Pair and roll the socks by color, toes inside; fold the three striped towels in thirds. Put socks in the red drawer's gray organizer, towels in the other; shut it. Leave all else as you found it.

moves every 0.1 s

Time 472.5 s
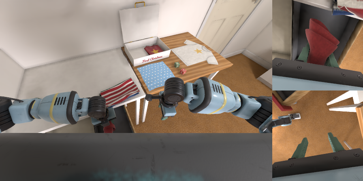C555 R533631305500600503493497600060e607579281 L459651297500600500593500537040e387576281 E500555

L500513500
L500516500
L500515500
L500515500
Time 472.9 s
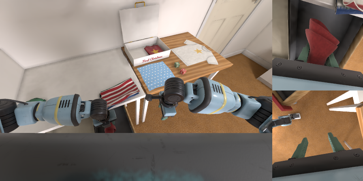C555 R533631305500600503493497600060e607579281 L459658297500600500593500537040e388579280 E500555

L500515500
L500515499
L500515500
L500515500
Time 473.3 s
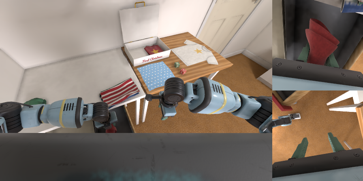C555 R533631305500600503493497600060e607579281 L459665297500600500593500537040e390582279 E500555

L500514500
L502512503e505503502
L504510505e507502504
L505510506
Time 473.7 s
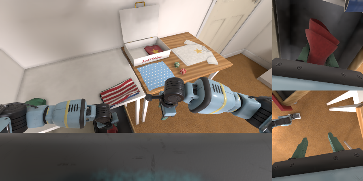C555 R533631305500600503493497600060e607579281 L460670298500600500593500537040e392584280 E500555

L505510505
L505509505
L505509506
L505510506
